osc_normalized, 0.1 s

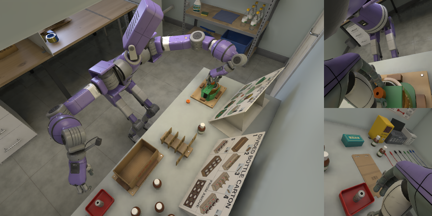R 419 -619 177, 0 0 -100, 57 -82 0, 40, tips 15 20 125, 23 74 125, 6 74 125, -10 40 66. L 550 277 93, 0 0 -100, 85 53 0, 20, tips 15 -30 124, 24 -64 125, 6 -67 126, -10 -43 56. Base. Camera 794 -569 935, -38 46 -81, 80 60 -3

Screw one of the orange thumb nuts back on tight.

[0.000, 0.000, 0.000, 0.000, 0.000, 0.000, 0.17, 0.000, 0.000, 0.000, 0.000, 0.000, 0.000, 0.000, 0.000, 0.000, 0.000, 0.000, 0.000, 0.001, 0.000, 0.029, 0.001, 0.001, 0.156, 0.54, 0.000, 0.000, 0.000, -0.001, -0.009, 0.000, 0.000, 0.000, 0.000, 0.000, 0.000, 0.000, 0.000, 0.000, 0.000]
